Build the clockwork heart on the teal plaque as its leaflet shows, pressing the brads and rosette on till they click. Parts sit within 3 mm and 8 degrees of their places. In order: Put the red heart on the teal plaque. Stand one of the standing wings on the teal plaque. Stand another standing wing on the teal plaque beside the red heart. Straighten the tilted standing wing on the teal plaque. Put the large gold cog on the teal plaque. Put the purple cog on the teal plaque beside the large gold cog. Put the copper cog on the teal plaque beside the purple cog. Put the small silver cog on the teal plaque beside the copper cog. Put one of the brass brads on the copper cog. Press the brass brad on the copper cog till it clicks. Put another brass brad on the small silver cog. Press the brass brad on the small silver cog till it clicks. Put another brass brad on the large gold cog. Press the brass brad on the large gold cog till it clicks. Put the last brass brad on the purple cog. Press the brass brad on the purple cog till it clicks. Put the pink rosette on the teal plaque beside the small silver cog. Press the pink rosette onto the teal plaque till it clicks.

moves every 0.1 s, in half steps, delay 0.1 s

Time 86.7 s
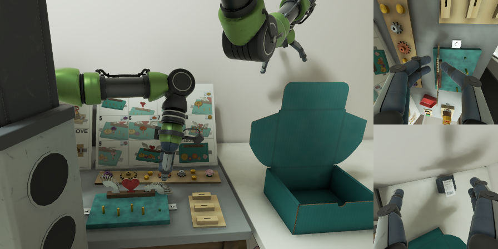C520 R588528505535581548593463494126t500425646i512574647m488574647e534504413 L487593417482597513501514401018t500518646i512483646m488483647e412526401

L504502501483484551500
L496510501486490538500
L492512500492496523500
hold
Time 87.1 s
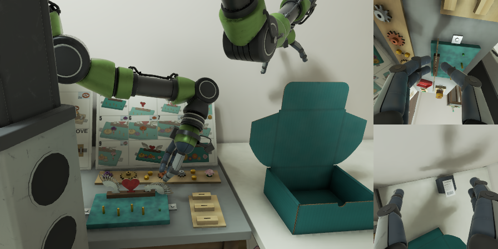C520 R589529506535581548593463494126t500425646i512574647m488574647e534504413 L487594417455589502509506401018t500518646i512483646m488483647e431518408

hold
hold
hold
hold
L490516499
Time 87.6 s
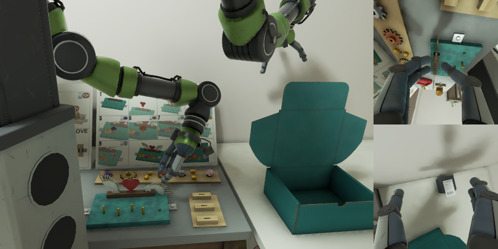C520 R588528505535581548593463494126t500425646i512574647m488574647e534504413 L487595417453588501509506401018t500518646i512483646m488483647e434516409

L480532497
L472546497
L471546499
L478534498
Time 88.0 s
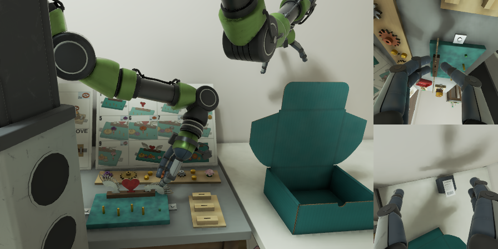C520 R588528506535581548593463494126t500425646i512574647m488574647e534504413 L485599417453588501509505401018t500518646i512483646m488483647e433517409

hold
hold
Lt500495500i500503500m500504500
Lt500494500i500504500m500505500
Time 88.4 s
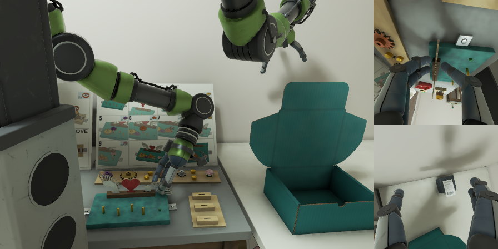C520 R588528506535581548593463494126t500425646i512574647m488574647e534504413 L482603417453588501509506401018t500518646i512483646m488483647e433517409

Li500504500m500505500
Lt500494500i500504500m500505500
Lt500494500i500504500m500505500
Lt500494500i500504500m500505500
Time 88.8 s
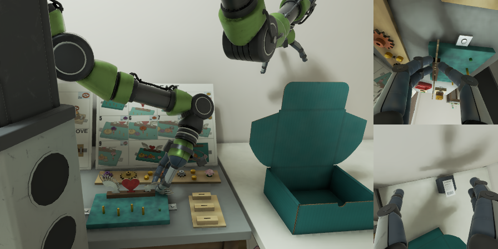C520 R588528505535581548593463494126t500425646i512574647m488574647e534504413 L482604417453588501509506401008t500512646i512487646m488488647e433517409

Lt500495500i500504500m500505500
Lt500499500i500505500m500503500
Lt500495497i500503499m500504498
Lt500488493i500508496m500509495
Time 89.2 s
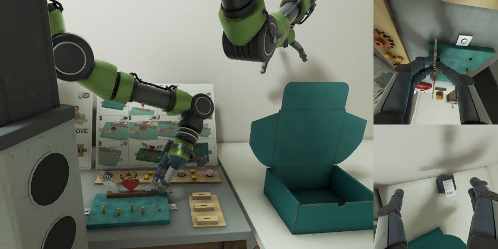C520 R588528505535581548593463494126t500425646i512574647m488574647e534504413 L482603417453588501509506401000t500508647i512490647m488491647e433517409

Lt500481489i500512494m500514493
Lt500481489i500513493m500514493
Lt500482491i500513494
L498498500t500483491
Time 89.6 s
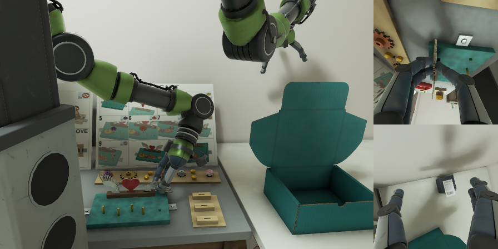C520 R588528505535581548593463494126t500425646i512574647m488574647e534504413 L482604417453588501509506401000t500506645i512491646m488492646e433517409

hold
hold
L500476500500498498500
L502454499501496494500
L504446499504488476500
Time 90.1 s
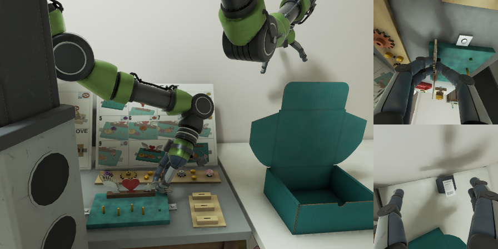C520 R588528505535581548593463494126t500425646i512574647m488574647e534504413 L483603417453588501509506401000t500506645i512491646m488492646e432517409

L507454498507480458500
L504468499507476440500
L502476500508476430500
L494476500506484421500
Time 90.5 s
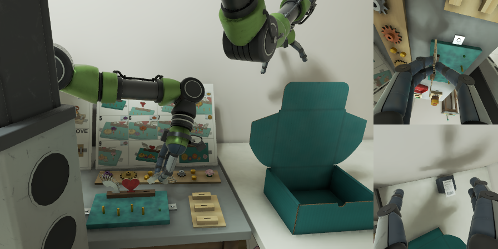C520 R588528506535581548593464494126t500425646i512574647m488574647e534504413 L484596417469595500518506402000t500506645i512491646m488492646e418524405

L485474500506496419500
L478472498506508419500
L472472497510516420500
L466474497517516420500
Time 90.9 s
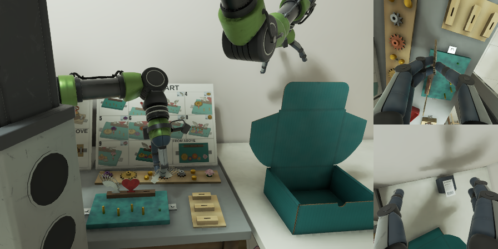C520 R588528505535581548593463494126t500425646i512574647m488574647e534504413 L484592417512599502524499403000t500506645i512491646m488492646e395529397

L460478496522512421500
L450494493526506424500
L443516489528500433500
L449538489523498452500
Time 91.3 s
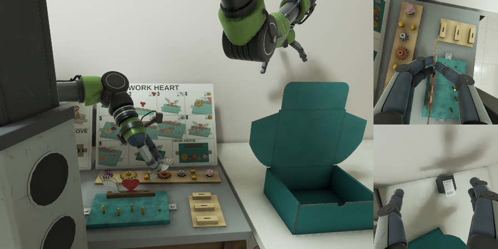C520 R588528505535581548593463494126t500425646i512574647m488574647e534504413 L479589417557582509516500401000t500506645i512491646m488492646e370527382

L465552493515498473500
L482542497
hold
L496510499
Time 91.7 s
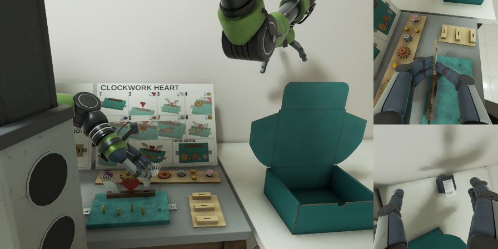C520 R588528505535581548593463494126t500425646i512574647m488574647e534504414 L474595416569571516517505402000t500506645i512491646m488492646e366525378

hold
hold
hold
L499502496504500499500
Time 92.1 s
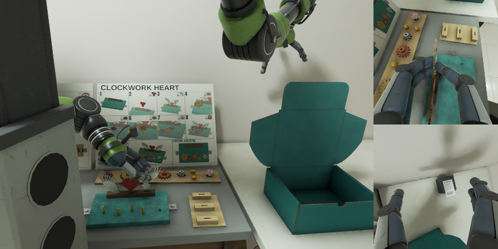C520 R588528506535581548593463494126t500425646i512574647m488574647e534504414 L473596416569571516517506402000t500506645i512491646m488492646e366525378

L500506494508502500500t500484492i500514494m500515493
L500510492512502501500
L500512494510502501500
L500514494
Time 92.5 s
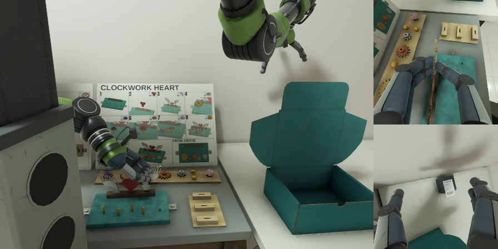C520 R588528505535581548593463494126t500425646i512574647m488574647e534504414 L474597416569570518517509402000t500506645i512491646m488492646e365525379

L499514498
L499514498
L499514498
L499514498
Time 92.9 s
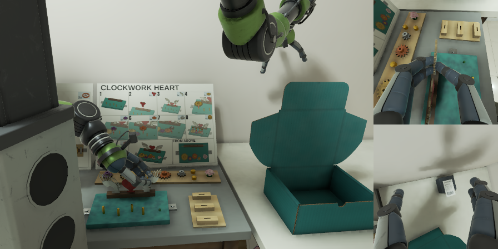C520 R588528506535581548593463494126t500425646i512574647m488574647e534504414 L474600415569570520516512402000t500506645i512491646m488492646e365525380

hold
hold
hold
L496502499
hold
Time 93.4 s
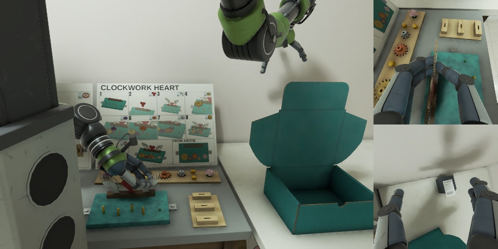C520 R588528505535581548593463494126t500425646i512574647m488574647e534504414 L474601415569569520516512402000t500506645i512491646m488492646e365525380

L496506499
L496508499
hold
Lt500488494i500510495m500512494
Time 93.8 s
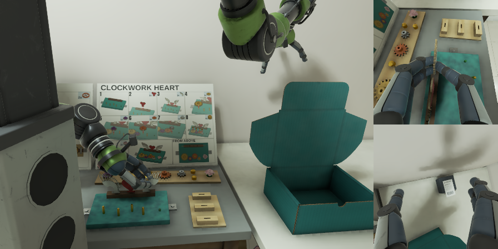C520 R588528505535581548593463494126t500425646i512574647m488574647e534504414 L474601416569569520516512402000t500506645i512491646m488492646e365525380

Lt500496498i500504498m500504498
Lt500501500i500499500m500499500
Lt500502500i500498500m500498500
L496506499t500503500i500497500m500497500
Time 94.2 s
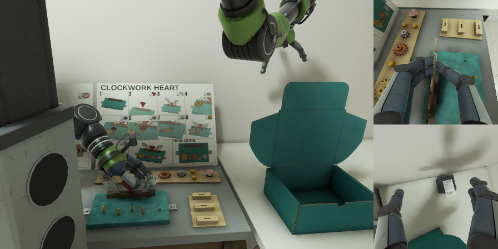C520 R588528505535581548593463494126t500425646i512574647m488574647e534504414 L473601415569569520516512402000t500507645i512490646m488491646e365525380

Lt500504500i500496500m500496500
Lt500509500i500494500m500494500
Lt500507500i500497500m500496500
hold
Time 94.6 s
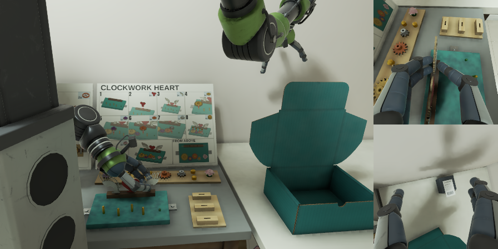C520 R588528506535581548593463494126t500425646i512574647m488574647e534504414 L473602416569570520516512402011t500513645i512485646m488486646e365525380

hold
Lt500501501i500500501
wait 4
Lt500494500i500506500m500504501
hold
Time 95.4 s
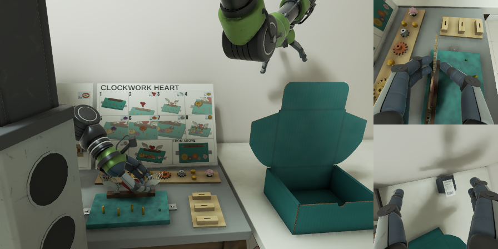C520 R588528505535581548593463494126t500425646i512574647m488574647e534504414 L473602416569570520516512402015t500517646i512484647m488485646e365525380

Lt500494500i500506500m500505500
Lt500494500i500506500m500506500
Lt500494500i500506500m500506500
Lt500495500i500506500m500506500
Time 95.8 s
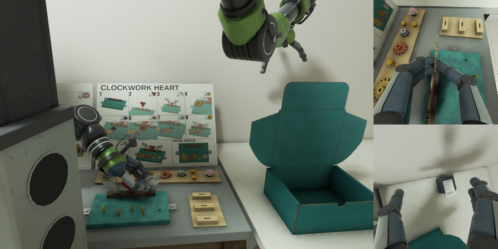C520 R588528506535581548593463494126t500425646i512574647m488574647e534504414 L473602416569570520516512402004t500510646i512490647m488490647e365525380

L499500498500500498500t500496498i500504498m500503498
L497500497501500494500t500489494i500509495m500508496
L494502499502498490500t500482489i500514492m500513493
L494502499503498488500t500481489i500515492m500514493
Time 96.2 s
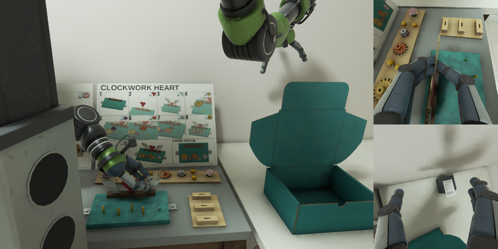C520 R588528505535581548593463494126t500425646i512574647m488574647e534504414 L473602415570569520516512402000t500508646i512493647m488492647e365525380

L494502499501500488500i500516493m500515493
L495504497
L495506497
L497504497t500483491
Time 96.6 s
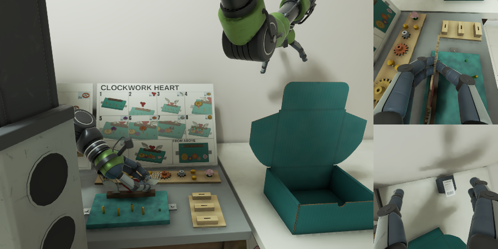C520 R588528505535581548593463494126t500425646i512574647m488574647e534504414 L473602415574564521517512402000t500507645i512493647m488493646e365525378

hold
hold
L498502500
L498502501
hold
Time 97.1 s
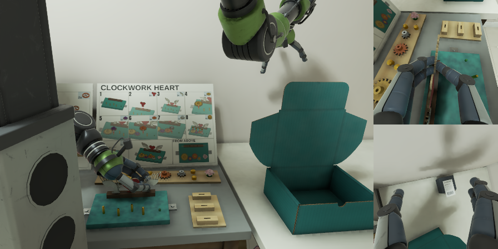C520 R588528506535581548593463494126t500425646i512574647m488574647e534504414 L473603415574564521517511402000t500507645i512493647m488493646e365525378

Lt500487494i500512495m500511495
Lt500495498i500504498m500504498
Lt500501500i500499500m500499500
Lt500502500i500498500m500498500
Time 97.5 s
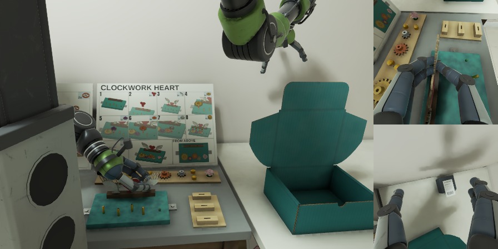C520 R588528505535581548593463494126t500425646i512574647m488574647e534504414 L473603416574564520517511402000t500507645i512492647m488493646e365525378

Lt500503500i500497500m500497500
Lt500504500i500496500m500496500
Lt500507500i500493500m500494500
Li500495500
